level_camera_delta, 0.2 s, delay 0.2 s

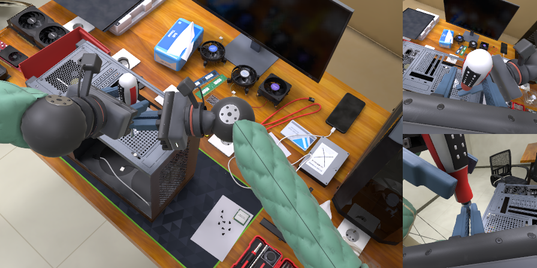R -84 720 469, -97 24 9, 9 0 100, 5. L -78 647 470, 41 59 69, 86 0 -51, 48. Camera 1139, 7 85 52, 100 -9 0

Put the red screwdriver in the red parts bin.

R500499499500500500495 L500516498525501485460
